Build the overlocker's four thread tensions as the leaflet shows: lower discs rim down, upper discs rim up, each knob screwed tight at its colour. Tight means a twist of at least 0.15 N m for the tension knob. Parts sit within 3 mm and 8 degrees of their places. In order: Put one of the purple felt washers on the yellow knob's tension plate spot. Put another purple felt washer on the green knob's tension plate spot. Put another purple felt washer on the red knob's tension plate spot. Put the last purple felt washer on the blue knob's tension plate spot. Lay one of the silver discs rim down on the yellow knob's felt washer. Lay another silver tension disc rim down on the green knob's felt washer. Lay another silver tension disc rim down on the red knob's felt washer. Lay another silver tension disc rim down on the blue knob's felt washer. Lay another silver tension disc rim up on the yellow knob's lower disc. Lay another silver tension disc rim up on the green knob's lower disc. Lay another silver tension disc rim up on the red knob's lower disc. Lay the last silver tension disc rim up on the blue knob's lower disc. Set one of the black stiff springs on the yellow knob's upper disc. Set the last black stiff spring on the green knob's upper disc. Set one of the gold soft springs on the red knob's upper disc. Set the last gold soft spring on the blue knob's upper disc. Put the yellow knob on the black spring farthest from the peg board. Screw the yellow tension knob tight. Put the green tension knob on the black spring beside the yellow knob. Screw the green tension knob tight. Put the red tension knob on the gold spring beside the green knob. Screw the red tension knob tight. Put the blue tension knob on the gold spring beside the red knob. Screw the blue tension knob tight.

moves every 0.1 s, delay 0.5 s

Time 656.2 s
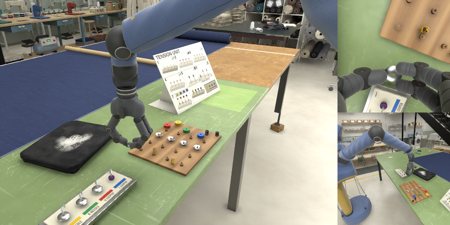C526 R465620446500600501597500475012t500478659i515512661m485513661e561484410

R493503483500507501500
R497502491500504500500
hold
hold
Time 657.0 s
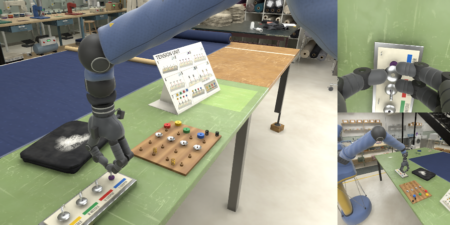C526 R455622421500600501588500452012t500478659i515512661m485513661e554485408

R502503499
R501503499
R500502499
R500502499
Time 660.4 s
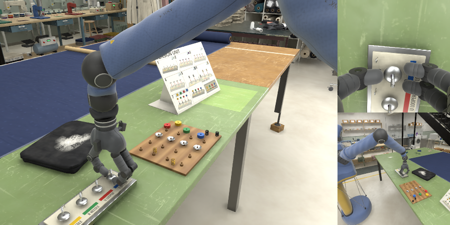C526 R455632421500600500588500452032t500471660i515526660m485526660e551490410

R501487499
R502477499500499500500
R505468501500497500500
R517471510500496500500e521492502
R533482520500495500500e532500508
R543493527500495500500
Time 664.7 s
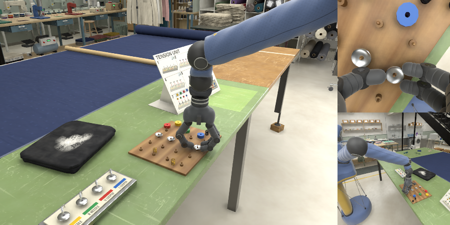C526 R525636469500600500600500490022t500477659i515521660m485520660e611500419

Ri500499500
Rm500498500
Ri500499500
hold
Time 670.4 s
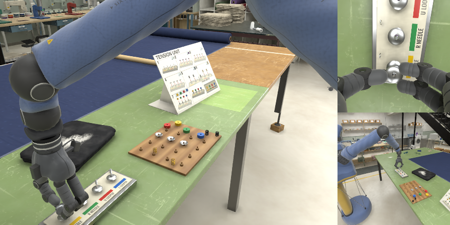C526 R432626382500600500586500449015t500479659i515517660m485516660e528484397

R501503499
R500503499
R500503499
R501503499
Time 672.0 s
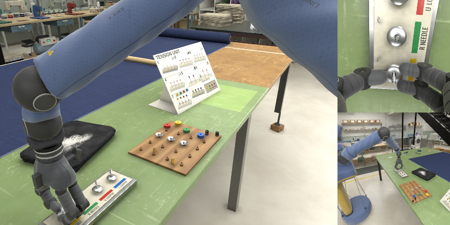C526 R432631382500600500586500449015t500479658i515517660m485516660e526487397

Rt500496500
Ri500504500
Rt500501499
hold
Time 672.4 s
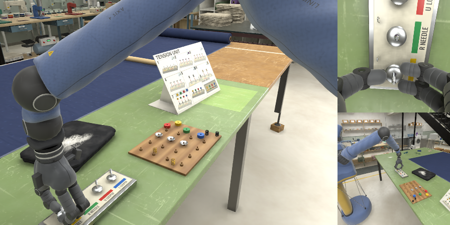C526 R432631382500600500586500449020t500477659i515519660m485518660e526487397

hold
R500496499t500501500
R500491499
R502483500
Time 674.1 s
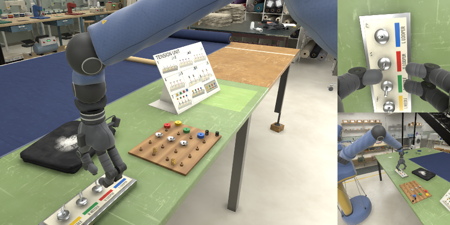C526 R454620408499600499578500438033t500471658i515527660m485527660e552484407

R535498540501507499500
R535497539501507499500
R536498539501506500500
R536498539501506500500e525515507
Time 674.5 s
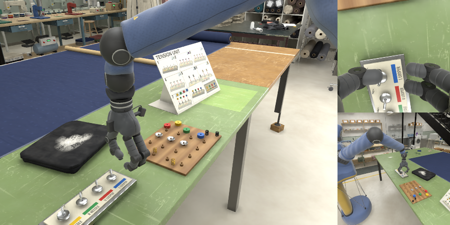C526 R469620425499600500572500430033t500471658i515527660m485527660e568487413

R536498540501507499500e521515506
R535499539501507499500
R534502539501506499500
R534506538501506499500
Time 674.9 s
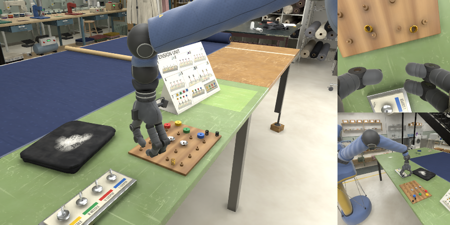C526 R484620443499600500564500423033t500471658i515527660m485527660e582491416

R532511536501506499500
R527519529501505500500
R518522519501505500500
R510521509501505499500
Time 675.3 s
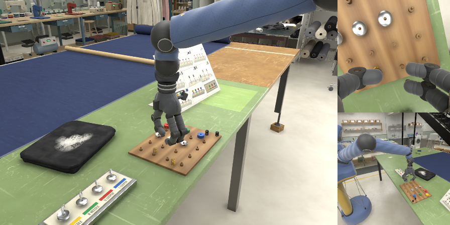C526 R499620461499600500557500418033t500471658i515527660m485527660e594497419

R504514503501504500500
R501506499
hold
hold
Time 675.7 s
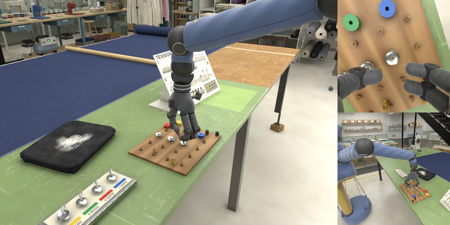C526 R511627475500600499550500413033t500471658i515527660m485527660e600502421

hold
R501502499
R502505499
R502505499
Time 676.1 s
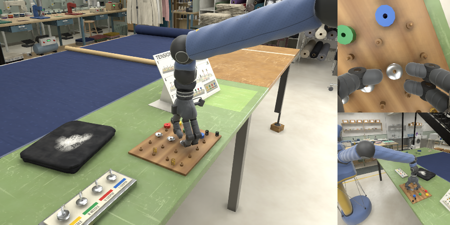C526 R512633477500600500546500411033t500471658i515527660m485527660e600506422

R500503499
hold
R501499498
Rt500504500i500496500m500496500
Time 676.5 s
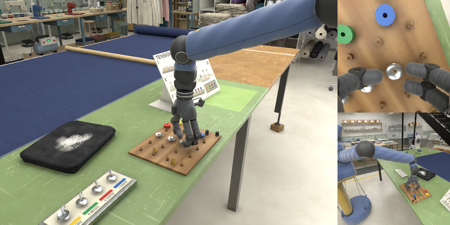C526 R512634477500600500546500411033t500471658i515527660m485527660e600506422

Rt500505500i500495500m500495500
Rm500495500
Rt500503500i500495500m500495500
Rt500502500i500495500m500495500
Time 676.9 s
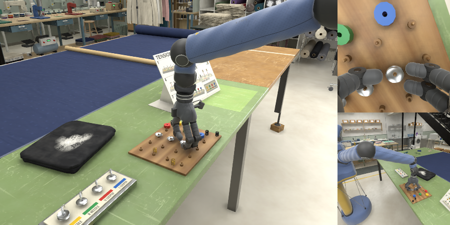C526 R512636477500600500546500411033t500471658i515527660m485527660e599507422

Rt500502500i500495500m500495500
Rt500503500i500495500m500495500
Rt500499500i500500499m500499500
Rt500501499i500500499m500499499
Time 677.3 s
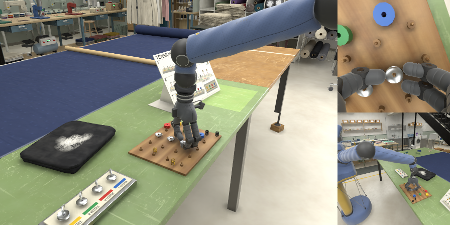C526 R513636477500600500546500411024t500476658i515523660m485523660e600507422

Rt500502498i500500499
Rt500503499i500498500m500498499
Rt500502500m500499500
hold
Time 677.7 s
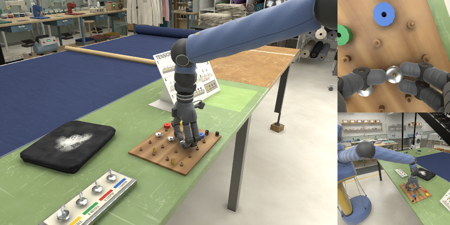C526 R512636477500600500546500411018t500477659i515518660m485518660e600507422

Rm500499500
Rt500502499i500498499m500498499
Rt500503499i500497499
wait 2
R500495499m500498500
R500489499
R499478497500498500500e498495499
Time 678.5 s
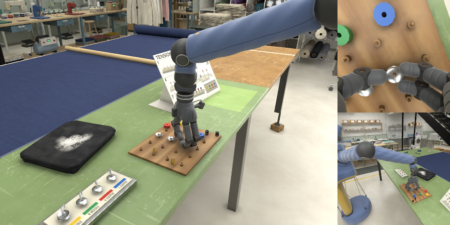C526 R512635477500600500546500411017t500478658i515518660m485517660e600507422

R496470493500496500500e497490497
R488466484500496500500e492485496
R478469474500495499500e486483495
R471479466500494499500
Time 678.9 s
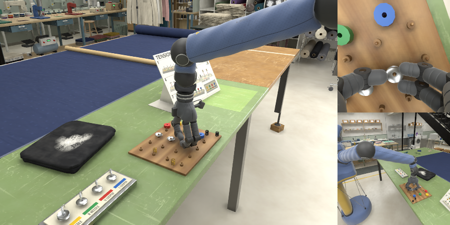C526 R512635477500600500546500411016t500479658i515517660m485517660e600507422

R468491463500494500500
R466497461500494500500
R465499460499494500500
R466499460499494500500
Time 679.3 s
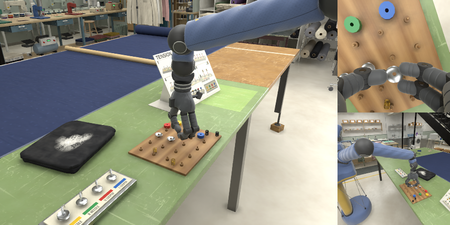C526 R509623473499600500550501414016t500479658i515517660m485517660e601502421

R466498460500493501500
R466497461500493501500
R466498461499493501500e470496496
R465498461499493501500e469497495
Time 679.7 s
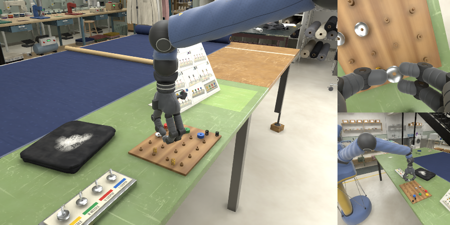C526 R495620457500600501558500418016t500479658i515517660m485517660e593496419

R465499460499493501500e467496494
R466498460500494500500e466496493
R466498461500494500500e466496492
R466498460499493501500
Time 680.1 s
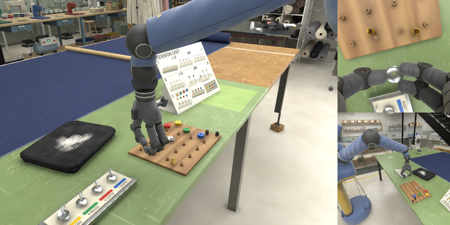C526 R480619441501600501566500425016t500479658i515517660m485517660e580490416

R466498461499494501500
R466498461499494501500
R467499462500494501500
R471501467500494501500
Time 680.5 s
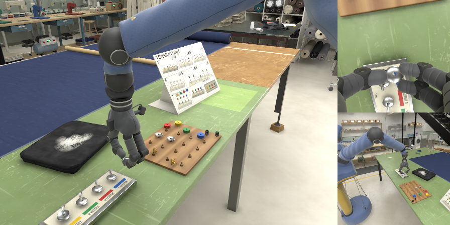C526 R465620424501600501573500431016t500479658i515517660m485517660e566487412

R475502471500494501500
R483503479499495500500
R489503486499496500500e486507498
R495502493
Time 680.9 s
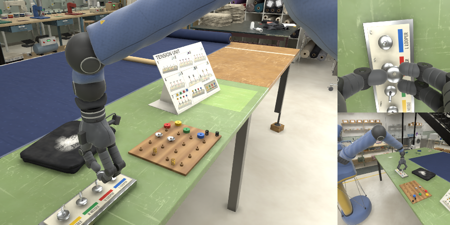C526 R450620407500600500579500439016t500479658i515517660m485517660e551484407

R499500497500499501500
R501498499
hold
hold
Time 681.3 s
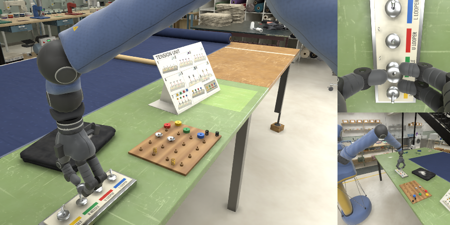C526 R441621396501600500584499445016t500479658i515517660m485517660e539482401

hold
R500499499
R500501499
R501503498
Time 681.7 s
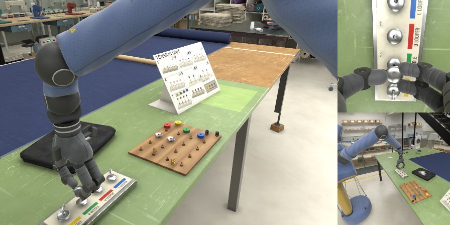C526 R440622395500600500585500447016t500479658i515517660m485517660e538483401

R501503498i500497498
R501503499
R500503499
R501503499
R501503498t500501500i500498499m500499500
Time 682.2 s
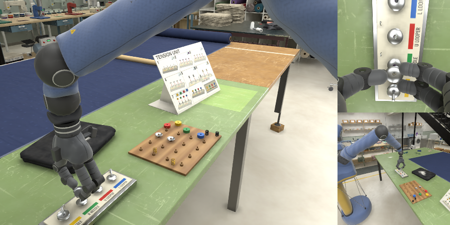C526 R439623395500600500584500446016t500479658i515517660m485517660e538484401

R501504498
R501504499
R501503499
R501503499
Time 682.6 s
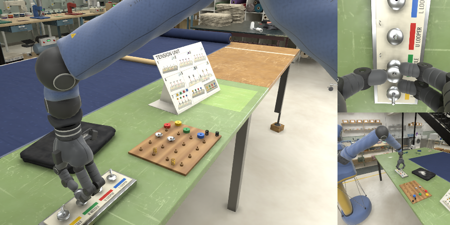C526 R439625395500600500584500446016t500479658i515517659m485517660e537485402

R500503499
R500503499
R500503499
R501504498
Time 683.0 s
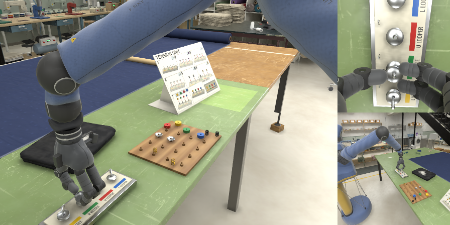C526 R440627395500600500584500446016t500478659i515517659m485517660e536486402

R501503498
R501502499
R500501499
hold
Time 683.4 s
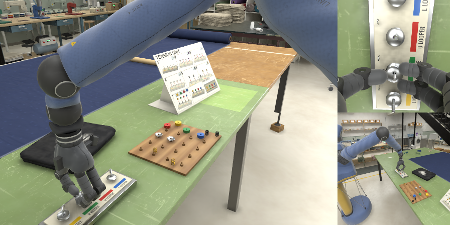C526 R440629395500600500584500446016t500478659i515517659m485517660e536487402

Rt500502499
R501500499
Rm500499499
Ri500497499
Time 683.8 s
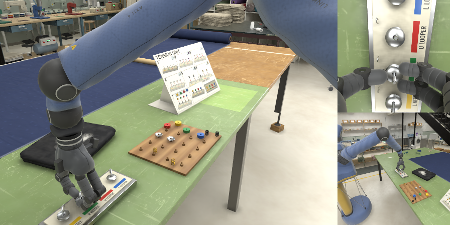C526 R440631395500600500584500446016t500478659i515517659m485517660e535488402

Rt500501500i500498500m500499500
Ri500499500
Rt500499500i500501500m500501500
Rt500497500i500503500m500503500
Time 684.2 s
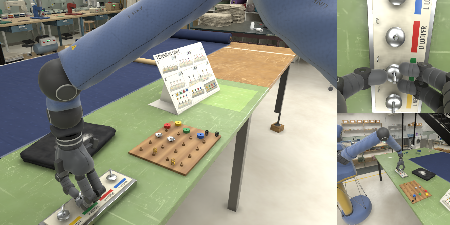C526 R439631395500600500584500446016t500479658i515517659m485517660e535488402

Rt500496500i500504500m500504500
Rt500494501i500507500m500508501
Rt500494500i500508500m500509500
Rt500496500m500507500
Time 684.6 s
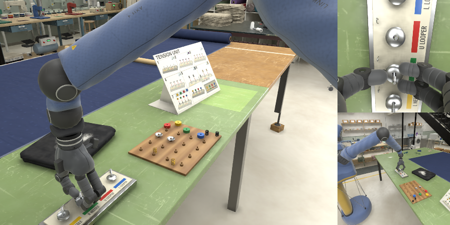C526 R439631395500600500584500446016t500479658i515517660m485517660e535488402

hold
Rm500501500
hold
Ri500501500
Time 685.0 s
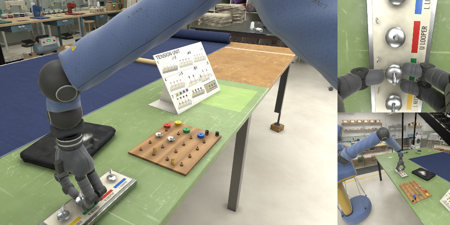C526 R440632395500600500584500446026t500474659i515522660m485522660e535488402

R501497499t500501500
R501492499
R501484499
R503474502500502500500
R508470509500504500500i500499500
R518477524500506500500e523498508
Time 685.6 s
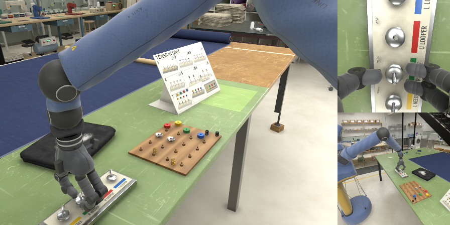C526 R440631395500600500584500446034t500471659i515527660m485528660e535488402

R526487536500506500500e528505513
R530496542500506500500e528508515
R530498542500506499500e526508513
R530498541501506499500e525509512
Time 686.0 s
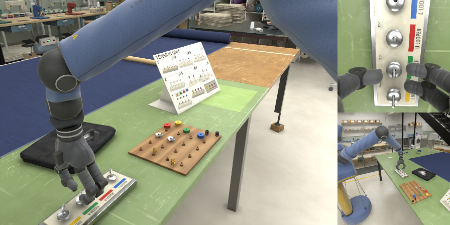C526 R440624396500600500583500445034t500472658i515528660m485528660e537485402

R530498541501507499500
R531498541501507500500
R530498541501507500500
R531498542501507499500
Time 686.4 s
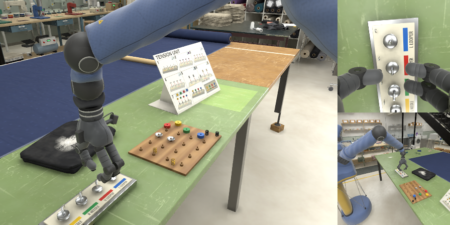C526 R451620412499600499578500438033t500472658i515527660m485528660e550484407

R530498542501507499500
R530498541501507500500
R530498541501507500500e518514509
R531498541501507500500
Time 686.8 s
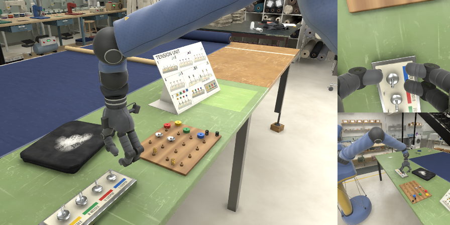C526 R464620431499600500572500430033t500472658i515527660m485528660e563487412

R530499541501507500500
R530500542501507499500
R529502540501506499500
R529507540501506499500
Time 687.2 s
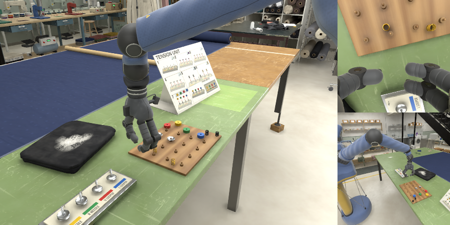C526 R476619450500600500564500423033t500472658i515527660m485528660e573490415

R527512536501506500500
R522519528501506500500
R515522519501505500500
R508520510501505500500
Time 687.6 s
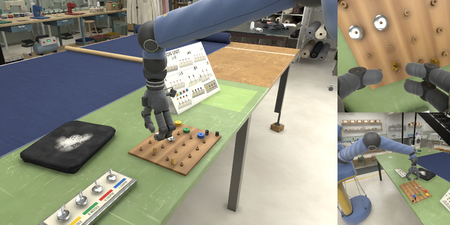C526 R489620468500600500556500417033t500472658i515527660m485528660e580494418

R503513502501505500500
R501505499
hold
hold
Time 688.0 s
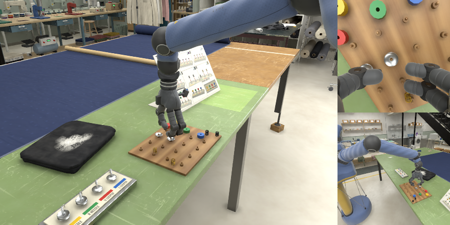C526 R499627483500600499548500413033t500472658i515527660m485528660e583499420

hold
hold
R501502499
R501505499
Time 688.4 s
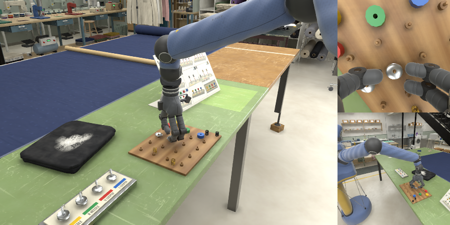C526 R500633485500600500544500410033t500472658i515527660m485528660e582503421

R501505499
R500503498
hold
R501499498
R501498499t500504500i500496500m500496500
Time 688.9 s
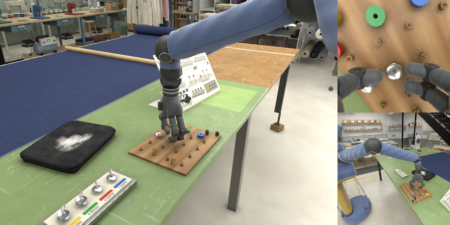C526 R500633485500600500544500410033t500472658i515527660m485528660e582504421

Rt500505500i500495500m500495500
Rm500495500
Rt500503500i500495500m500495500
Rt500502500i500495500m500495500
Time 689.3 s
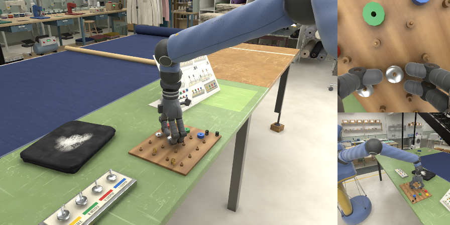C526 R500636485500600500544500410033t500472658i515527660m485528660e582505422

Rt500502500m500495500
Rt500503500i500495500m500495500
Rt500499500i500501500m500499500
Rt500501499i500499500m500499499
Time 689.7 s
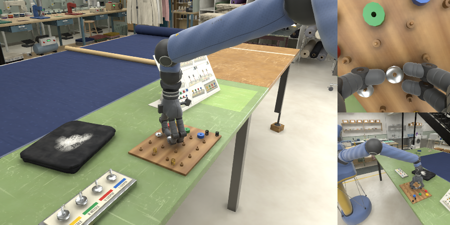C526 R500636485500600500544500410025t500476658i515523660m485523660e582505422

Rt500502498i500499499
Rt500503499i500498499m500498499
hold
hold
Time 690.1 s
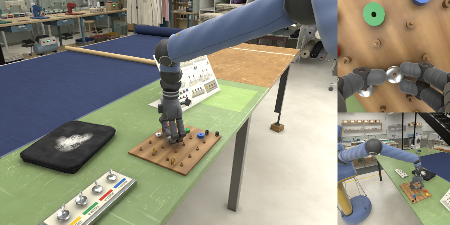C526 R500636485500600500544500410019t500478659i515518660m485519660e582505422

Ri500498499m500498499
Rt500502499m500497499
hold
Ri500497500
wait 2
